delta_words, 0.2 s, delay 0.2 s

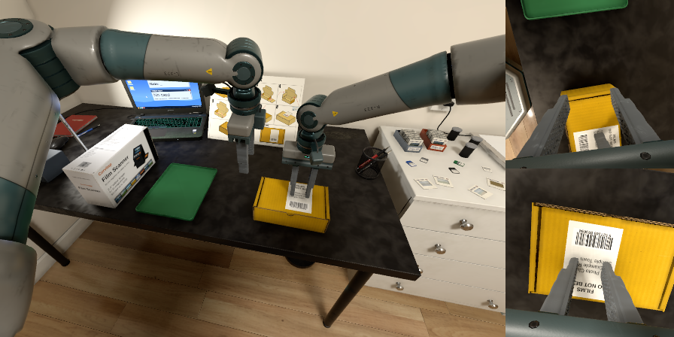R 146 478 456, 1 100 0, -98 0 22, 34. L -16 361 467, 0 99 16, 20 -16 97, 60. Base. Head 12 40. Camera 559, 0 64 76, 100 0 0

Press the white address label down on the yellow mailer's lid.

R left 1 up 3 near 6 tipaway 0 L left 53 up 17 away 35 tipnear 9 cw 1 tipleft 1 B500500500 E500500
